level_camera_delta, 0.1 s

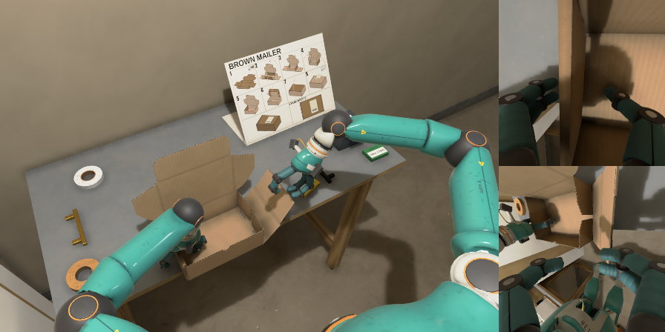R 98 766 606, -51 82 -27, 72 58 39, 47, tips 0 -33 130, 12 31 130, -12 31 131. L -180 905 498, -21 97 9, 87 14 48, 69, tips 0 43 144, 12 -43 145, -12 -43 145. Base. Camera 930, 1 74 68, 100 -1 0

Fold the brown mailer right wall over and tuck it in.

R541509533502501501501t500500501i500500500m500501499 L500513499497500503512t500512501i500500500m500500500 B500500500
